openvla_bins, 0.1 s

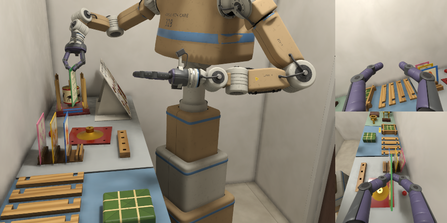R -404 -184 1283, 3 86 -51, -99 -2 -10, 0, tips 0 -7 145, 0 7 146. L -87 -110 893, -99 -5 -16, -15 -8 99, 36, tips 0 26 145, 0 -26 147. Base. Camera 1341, 2 -95 -32

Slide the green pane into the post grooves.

123 115 141 127 139 131 0 128 128 128 128 128 128 128 128 128 128 128 128 73 128 128 128 128 128 128 128 128 128
